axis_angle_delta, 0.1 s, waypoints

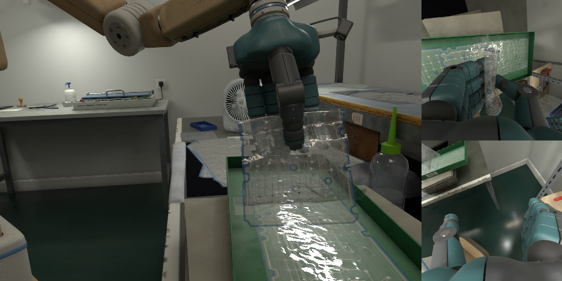R 594 -309 182, 52 51 -68, 49 -84 -25, 156, tips 0 -96 181, 43 93 184, 14 93 184, -14 93 184, -43 93 184. L 736 303 204, 36 -26 -90, 48 -78 41, 0, tips 0 13 175, 43 -10 183, 14 -10 183, -14 -10 183, -43 -10 183. Camera 942 -116 314, -63 74 -24, 76 65 -3

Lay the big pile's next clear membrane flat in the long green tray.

right position: 0.0 0.1 0.1; rotation: 0.00 -0.96 0.27 0.1
left position: 1.0 -1.2 -3.3; rotation: 0.84 -0.22 0.50 0.8; thumb: 0.0 -1.3 -0.5; index: 0.0 0.8 -0.3; middle: 0.0 0.8 -0.3; ring: 0.0 0.8 -0.3; little: 0.0 0.8 -0.3
